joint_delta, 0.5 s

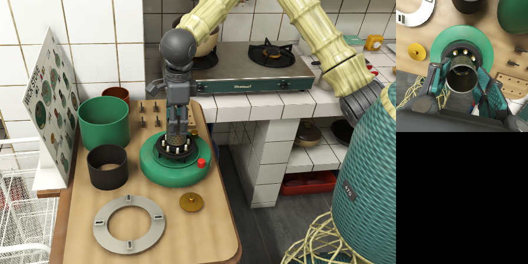R joints 145 44 45 113 -56 -75 50, 644 -221 166, 0 0 -100, 0 -100 0, 54. Torso joints 500. Camera 756 587 800, -16 -76 -63, -98 16 6

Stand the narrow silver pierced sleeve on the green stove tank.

R496500494507494510503490
